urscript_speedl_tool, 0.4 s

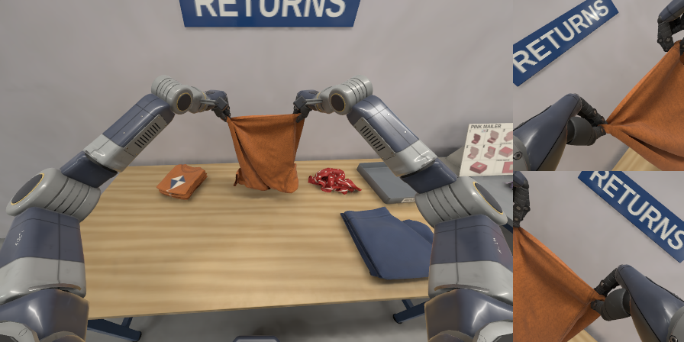R 147 251 595, -12 88 45, -23 -47 85, 0, tips 14 38 124, 24 48 125, 6 49 125, -10 43 56, -22 42 51. L -112 253 597, 16 88 44, -31 47 -83, 0, tips 15 -42 125, 24 -50 126, 6 -47 126, -10 -43 56, -22 -42 51. Base. Head 0 40. Camera 1505, 0 65 76, 100 0 0

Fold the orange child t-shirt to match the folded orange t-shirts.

speedl(in_tool([0.003, -0.037, 0.044, 0.04, 0.00, 0.01]), a=5) # right
rq_move(255) # right
set_thumb([0.000, 0.000, 0.000]) # right
set_index([0.000, 0.000, 0.000]) # right
set_middle([0.000, 0.000, 0.000]) # right
set_ring([0.000, 0.000, 0.000]) # right
set_little([0.000, 0.000, 0.000]) # right
speedl(in_tool([0.003, 0.036, 0.041, -0.04, 0.01, 0.00]), a=5) # left
rq_move(255) # left
set_thumb([0.000, 0.000, 0.000]) # left
set_index([0.000, 0.000, 0.000]) # left
set_middle([0.000, 0.000, 0.000]) # left
set_ring([0.000, 0.000, 0.000]) # left
set_little([0.000, 0.000, 0.000]) # left
set_base([0.000, 0.000, 0.000])
set_head([0.00, 0.00])
